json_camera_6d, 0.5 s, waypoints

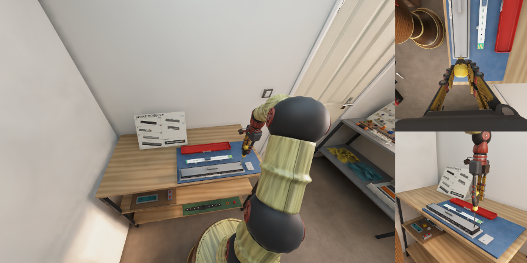R 324 118 871, -1 74 67, -15 -66 73, 30. Camera 901, 0 -74 -67
{"arm": {"position": [0.324, 0.118, 0.871], "rotation": [-0.988, 0.098, -0.117, -0.152, -0.661, 0.734], "gripper": 0.030}}

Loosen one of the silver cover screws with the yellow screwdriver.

{"arm": {"position": [0.323, 0.121, 0.868], "rotation": [-0.548, -0.563, 0.619, 0.836, -0.367, 0.407], "gripper": 0.000}}
